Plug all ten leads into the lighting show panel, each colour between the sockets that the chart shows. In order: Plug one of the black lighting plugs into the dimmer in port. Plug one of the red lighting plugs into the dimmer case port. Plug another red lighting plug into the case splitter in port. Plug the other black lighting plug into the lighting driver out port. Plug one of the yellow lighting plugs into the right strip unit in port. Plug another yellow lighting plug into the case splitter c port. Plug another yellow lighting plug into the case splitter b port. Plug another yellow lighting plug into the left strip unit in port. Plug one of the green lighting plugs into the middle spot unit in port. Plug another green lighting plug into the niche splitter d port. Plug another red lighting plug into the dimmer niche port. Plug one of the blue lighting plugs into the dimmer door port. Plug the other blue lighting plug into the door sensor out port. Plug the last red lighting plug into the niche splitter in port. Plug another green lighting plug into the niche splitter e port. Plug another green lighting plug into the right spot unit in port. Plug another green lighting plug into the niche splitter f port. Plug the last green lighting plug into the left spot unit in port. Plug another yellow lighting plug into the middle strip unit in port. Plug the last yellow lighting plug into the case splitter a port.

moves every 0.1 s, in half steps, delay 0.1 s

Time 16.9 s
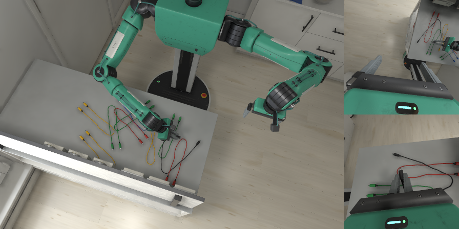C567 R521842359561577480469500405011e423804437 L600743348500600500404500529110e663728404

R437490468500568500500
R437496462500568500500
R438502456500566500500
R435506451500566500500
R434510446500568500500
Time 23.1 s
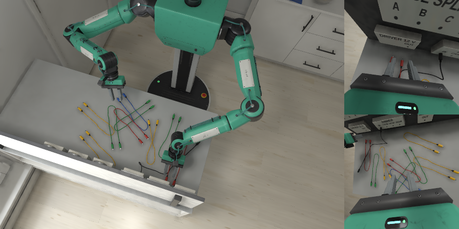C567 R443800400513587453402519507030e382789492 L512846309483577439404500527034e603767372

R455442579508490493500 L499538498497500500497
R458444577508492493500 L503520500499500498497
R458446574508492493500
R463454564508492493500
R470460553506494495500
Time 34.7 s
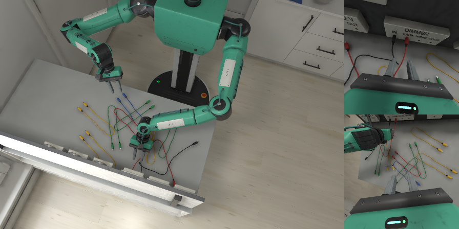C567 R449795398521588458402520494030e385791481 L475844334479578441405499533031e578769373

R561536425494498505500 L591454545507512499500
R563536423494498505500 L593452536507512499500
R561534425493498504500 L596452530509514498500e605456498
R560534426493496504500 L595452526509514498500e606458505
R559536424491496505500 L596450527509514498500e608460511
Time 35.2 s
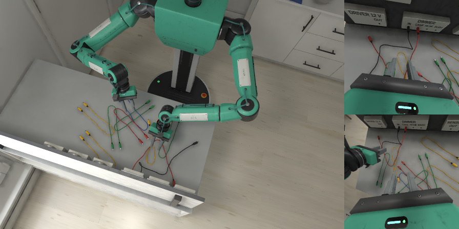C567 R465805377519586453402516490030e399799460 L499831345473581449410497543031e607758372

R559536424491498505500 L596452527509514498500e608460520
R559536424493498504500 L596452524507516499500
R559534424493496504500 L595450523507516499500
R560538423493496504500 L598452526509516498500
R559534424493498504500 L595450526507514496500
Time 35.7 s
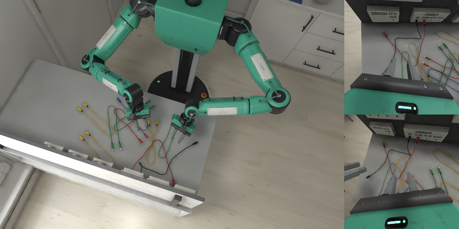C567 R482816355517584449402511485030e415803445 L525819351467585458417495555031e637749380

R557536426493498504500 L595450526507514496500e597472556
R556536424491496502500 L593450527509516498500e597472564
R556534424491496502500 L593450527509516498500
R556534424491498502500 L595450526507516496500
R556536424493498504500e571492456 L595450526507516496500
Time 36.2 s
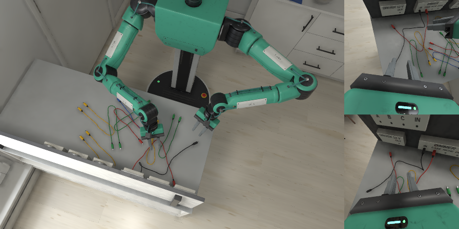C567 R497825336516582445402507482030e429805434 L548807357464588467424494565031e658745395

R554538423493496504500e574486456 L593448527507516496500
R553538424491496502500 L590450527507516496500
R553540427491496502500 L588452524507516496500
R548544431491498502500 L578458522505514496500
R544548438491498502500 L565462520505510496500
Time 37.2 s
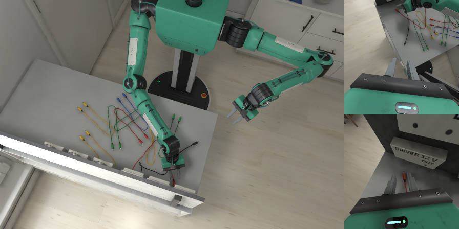C567 R522850304515577437403499476030e467802420 L586788366464592482439491579031e684750426

hold
hold
hold
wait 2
R493498504 L495498504
hold
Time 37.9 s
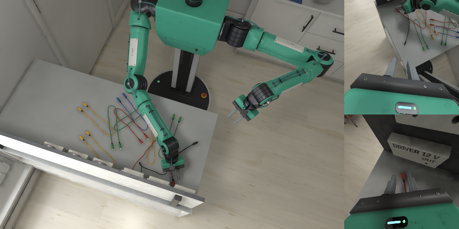C567 R521852304515576437403500477030e468803420 L586788366464592482439491579031e684750426

L495496504
L497496503
hold
hold
R500506500500502500500
R500516497
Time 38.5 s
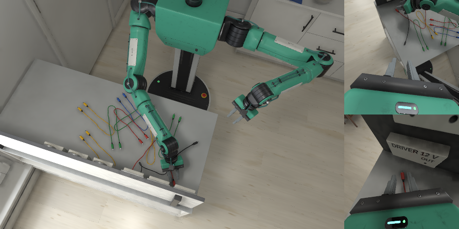C567 R521852304515576437403500477030e467803420 L585788366464592482439491579031e683749425

R500528497500502500500
R500536497
R502536499500502500500
R498532501
R500522503
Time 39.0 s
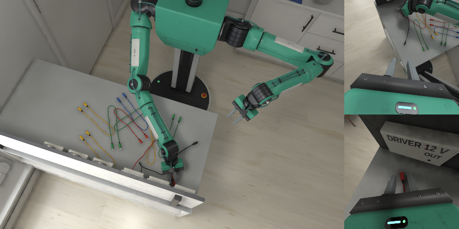C567 R521860303514577437402500478030e473804420 L585788366464592482439491579031e683749425

R498516504
R498508504
hold
hold
R498498504500500500470
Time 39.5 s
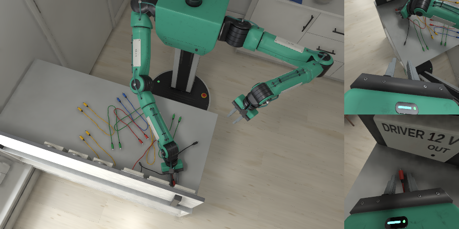C567 R521864303513577437402500479030e475804421 L585788366464592482439491579031e683749425

hold
hold
R500498503
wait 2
R498476504
R497454508500504500500e478488493
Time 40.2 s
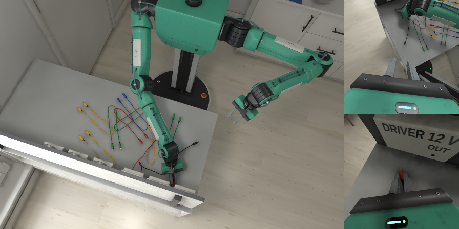C567 R521864303513577437402500479011e474804421 L585788366464592482439491579031e683749425

R490434516500512500500
R487422528500518500500
R483414539500526500500
R477408547500534500500
R468408552502536499500
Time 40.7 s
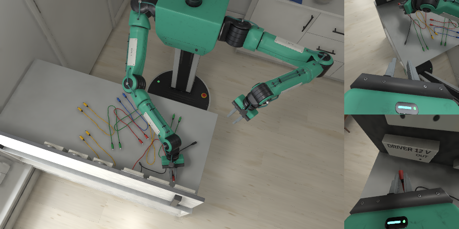C567 R518845309503577436400500495011e462804421 L585788366464592482439491579031e683749425

R458414555502534499500
R437432556500528500500e448496508
R419450550500522500500e437496513
R408468525501516502500
R409482497501512502500
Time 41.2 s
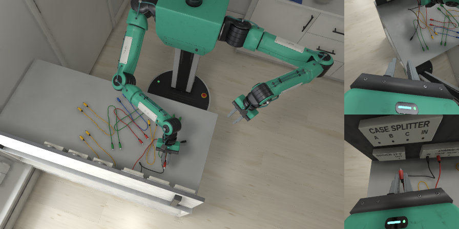C567 R505827321488576437402500519011e450803424 L585788366464592482439491579031e683749425

R431490470500510500500
R456494450500510500500
R477496453500508500500
R487498467
R492496485
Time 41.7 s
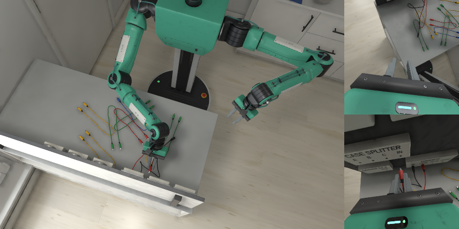C567 R489825312481577439404500529011e448799422 L585788366464592482439491579031e683749425

hold
R497498503
R498498501500502500500
hold
hold
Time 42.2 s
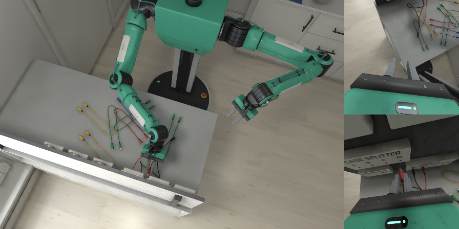C567 R489825311481577439404500530011e449798421 L585788366464592482439491579031e683749425

hold
hold
R492494499
R488488495
R488490489
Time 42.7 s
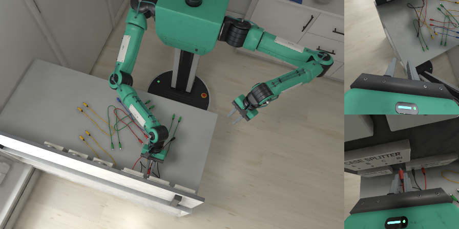C567 R488824310481577439404500530011e449798421 L585788366464592482439491579031e683749425

R491496487
R494496487
R495496488
R495496488
R494498490
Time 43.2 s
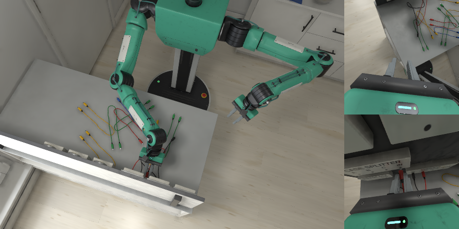C567 R486824306481577439405500530012e451795419 L585788366464592482439491579031e683749425

R494498490
R492498488
R492498488
R494498490
R496498493
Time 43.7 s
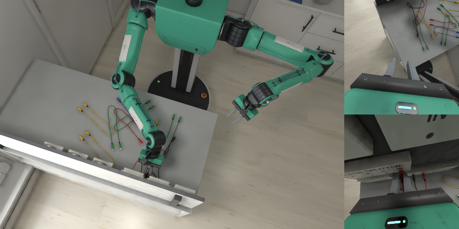C567 R485823304481578440405500530011e453794418 L585788366464592482439491579031e683749425

hold
hold
R497498500 L487508501500514500500
R498498504500500500515e496494498 L475518498498528501500
L463526498498540501500
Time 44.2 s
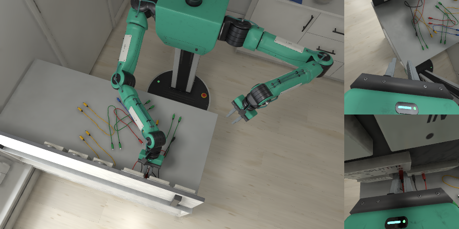C567 R485824304481578440405499530025e452794418 L583790366462592486447491584031e682749423

R499496508500500500503 L455530500497550500500
R505492527 L449534500496558501500e464484447
R511488546 L445540501497564503500
R514484565 L442540498497566503500
R515480580502500499503 L442544498497566503500
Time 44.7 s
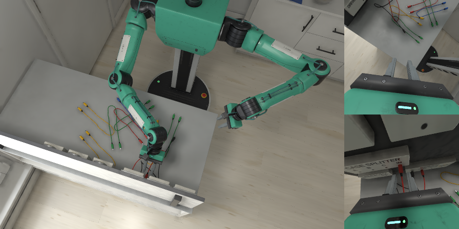C567 R488822312481578440405499530028e447797421 L569801365459591506499493600031e672747409

R505474597502498496500 L441542496497566503500
R493470604502496496500e440524537 L439542498497566503500
R476468603503494495500e434516540 L441540499497566503500e422508430
R465468603506494495500e433514545 L442542498497566503500e418510434
R454468599508494493500e433510548 L442542498497566503500e412516436
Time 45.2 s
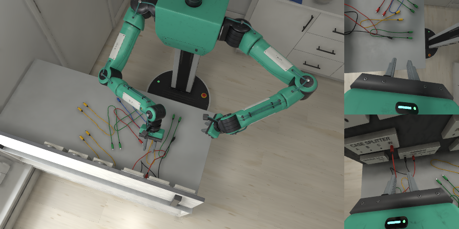C567 R485814338486579441403503526031e430803432 L553813363468590528558495581031e653749390

R447468592508492491500e432506552 L442542498500566503500e407522440
R442466591508492491500 L442542498500566503500e400528444
R439468591506492492500 L441542496500566503500e400526453
R442466591506492492500 L442542498498566504500e392526456
R442466591509490492500 L442542498500566503500e392528465
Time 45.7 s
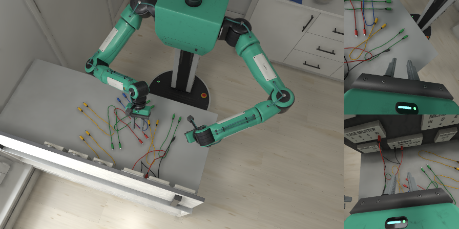C567 R471806360496583444402508520031e415804445 L539824362486590542593497538031e633754379

R440464590509490492500 L442544498500566503500e386528470
R440468590508492491500 L444548496500566503500e388530479
R439468591508492491500 L446554497500566503500e389534486
R440466590508490493500 L448556495501560502500e387534493
R442464591508490493500 L459560499501546502500
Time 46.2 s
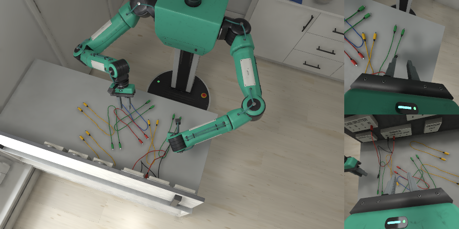C567 R454796386508586450402515511031e395800468 L522839361513589544596500472031e598763371

R442466591509490492500 L474560501498532501500
R442466591509490492500 L492550499498516501500
R443464590509490492500 L500536500
R446466587509490492500 L503518500
R446468584508490493500 L503506500
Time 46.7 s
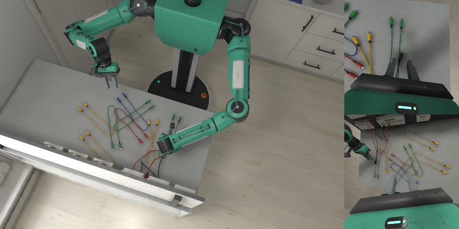C567 R438788410518589457402522503031e382791495 L518851361519589542591500458031e590771372

R453470576506492495500e478456596
R461474564506494495500
R472480546506494495500
R479486534
R490492519502498499500
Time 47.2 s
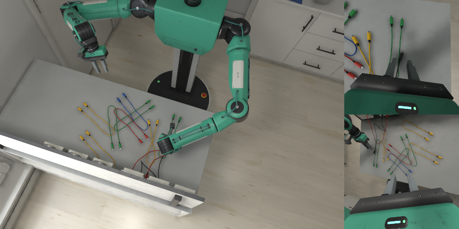C567 R428782425524589462403526499031e378780517 L518851360519589541591500458031e590771372

hold
hold
hold
R503498503
hold
R505498503 L507498502
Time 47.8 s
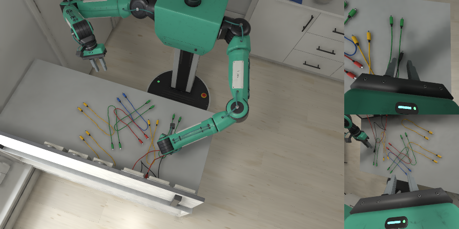C567 R427782425525589463404526498031e378779518 L518851360519589541591500458031e590771372

hold
R505498503
hold
hold
L504510507
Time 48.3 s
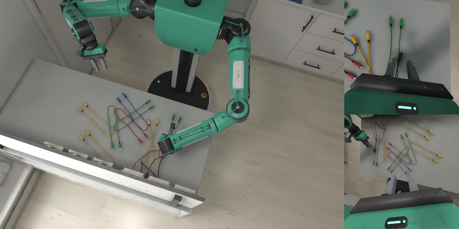C567 R428782426525589463403526498031e378779518 L519851360519589541591500458031e590771372

L505522514500498500500e496508501
L506534519
L505540517497498500500
L505544512
L505538506
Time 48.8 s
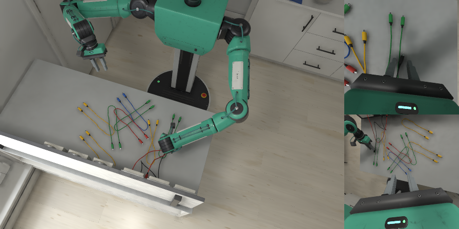C567 R428782426525589463403526498031e378779518 L520861364519589541591499459031e590775373

L503530503
L501520502
L501510502
hold
hold
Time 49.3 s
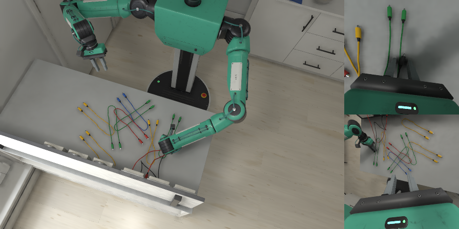C567 R428782426525589463403526498031e378779518 L520866364519589541591500459031e589778374

R503500500 L501500502500500500469
hold
hold
L506500500
hold
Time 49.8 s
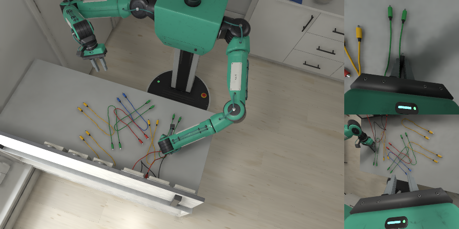C567 R427782426525589463404526498031e378779518 L519866364519589541591500459012e589778374

hold
hold
L506480500500498500500
L507460499500492500500e514476495
L510452494498476501500e529470493
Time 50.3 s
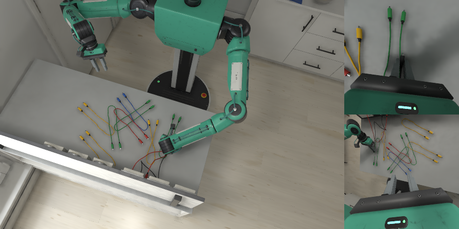C567 R428782425525589463404526498031e378779518 L520862364518589541592500461012e591776373

L518456490500458500500e544480496
L523464487501446502500e557488498
L526470485501438502500e569492503
L527474482500436500500e569492506
L527478482500436500500e569492509
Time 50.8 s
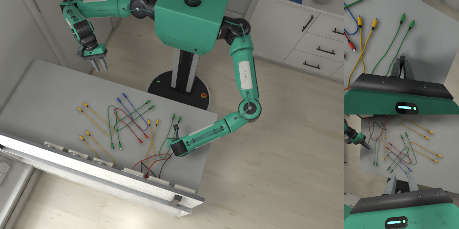C567 R428782425525589463404526498031e378779518 L525854360498589545600500504012e604772373

L524480482500436500500e569488511
L521482481500436500500e560490511
L516484478500436500500e553492512
L511486477500436500500e549492513
L505486472500434500500e539490511
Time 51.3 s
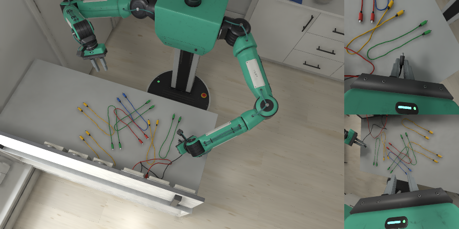C567 R428782425525589463403526498031e378779518 L530849354471589534576500565012e625768376

L499490472498434501500e532488509
L492492470498436501500
L487494467500436500500
L480496465500436500500
L474496462500434500500e486480493
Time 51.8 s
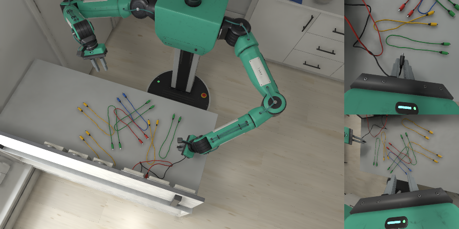C567 R428782425525589463403526498031e378779518 L527847344456589511524500597012e630765378

L474496462500434500500e474474488
L474496462499434498500
L474496462497434500500
L474496462498436501500
L474496462500434500500
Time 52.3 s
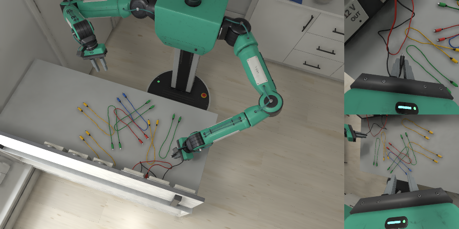C567 R428782425525589463403526498031e378779518 L520846335457589486470500595012e624759375

L474496459500434500500
L473498454498434501500e434496486
L473504452500434500500e428500488
L473510442499436498500
L472516434499440498500
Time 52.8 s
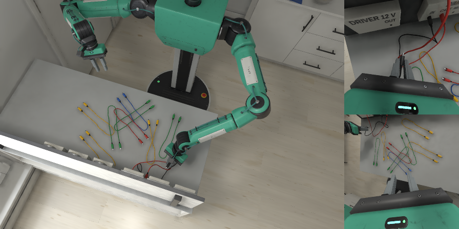C567 R428782425525589463403526498031e378779518 L511847320475590463418500557012e604758371

L476520436498454501500
L479522443498466501500
L489518457498478501500
L493512471500488500500
L500504484500494500500
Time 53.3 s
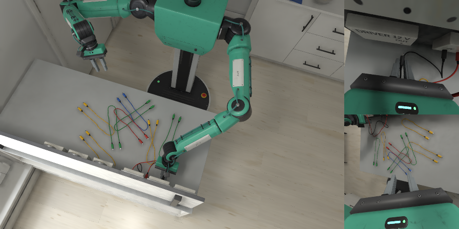C567 R428782425525589463403526498031e378779518 L506853306486589457405500531012e589765371

hold
hold
hold
L505494490494500502500
L507490481490500504500e500496500
L504490480493500504500e496494501
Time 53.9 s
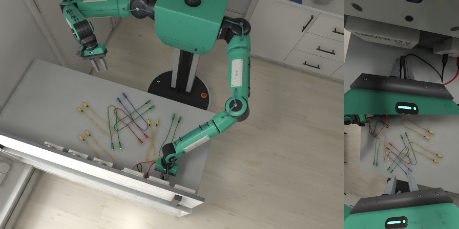C567 R428782425525589463403526498031e378779518 L506853304486588455404500530012e589765371

L501494486496500501500
L498498489
L498498489
L499498487
L497496487
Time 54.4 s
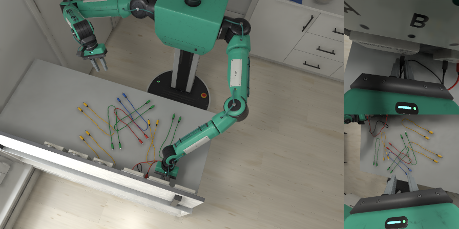C567 R428782425525589463403526498031e378779518 L506852300486587453404500529012e586766372

L497496487
hold
L498496489
hold
hold
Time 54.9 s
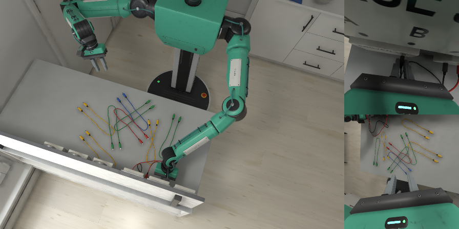C567 R428782426525589463403526498031e378779518 L505852299486587453404500529012e585767372

hold
L499496493
L498496491
L496496490
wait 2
R494510487498512501500 L500496497498500501500
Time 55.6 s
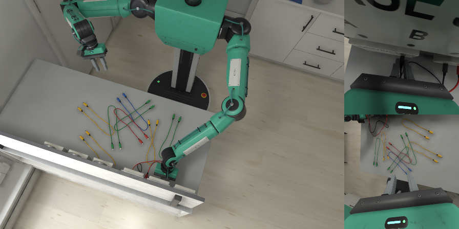C567 R428782426525589463403526498031e378779518 L505852299486587453404501529012e584767372

R487522474497526503500 L503496503500500500515
R483532462494538505500
R479538458494546508500 L504496507498500501504
R475544450495554510500 L513488521
R473550442495560510500 L525482534
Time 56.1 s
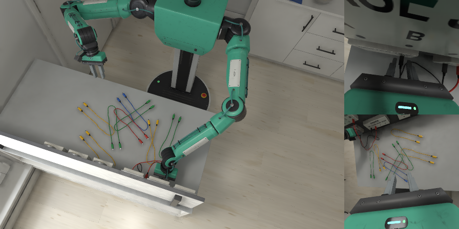C567 R423789418511589455405523523031e379782516 L505852299486587453404501529028e585766372

R469554437495562512500 L535476546e550466496
R467554436495564512500 L540470558500502500503
R467554436498566513500 L548462567502502499500
R469556437499566514500 L558458574503504500500
R469554437499564514500 L562454571503506500500e580458509
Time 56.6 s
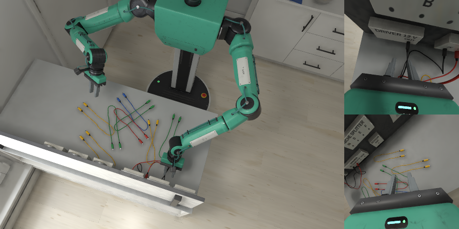C567 R413806399472587458436516575031e387799492 L515844314486587453405501530031e606755371

R467556436501564513500 L566452569503510500500
R466556434503564513500 L567448564504512502500
R466556434506566513500e556520400 L569446560506514500500
R469558434508566512500e543486401 L572444557506516500500
R467556436506564510500e527454401 L570444553506518500500
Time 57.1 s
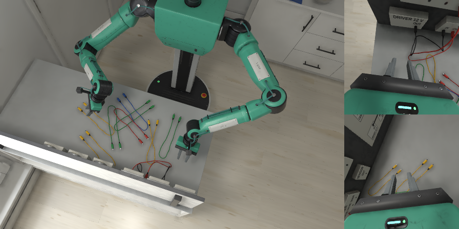C567 R404822381445583487489508599031e399806466 L533830331480588457408499540031e631745378

R464556438506562510500e533452399 L570442553506520500500
R464558438507560508500e556470397 L570442553506520500500
R470560444507554505500e574486403 L571442550506520500500
R473560452507548505500 L569444548506520500500
R481558466505536503500 L569444548506520500500
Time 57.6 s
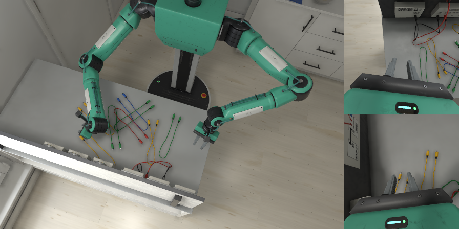C567 R395838364443578525542501591031e415798441 L552815344472589465417496556031e655739393

R489556478504524502500 L571442550506520500500
R495548491 L570440553506520500500
R499534498 L569440551506520500500e566504572
R497520503497500500500 L568440550504520499500e561510572
L564442548504520499500
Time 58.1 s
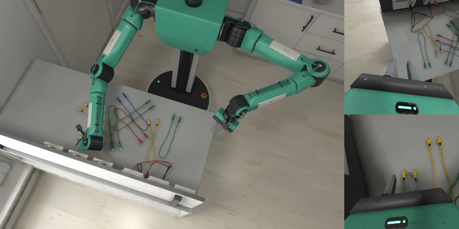C567 R393851360446576536556500583031e424798433 L571800357466590474428493569031e675742414

R500500503 L555452542504518499500
L549460534504514499500
L537468526504510499500
L524476521504508499500
L512484514
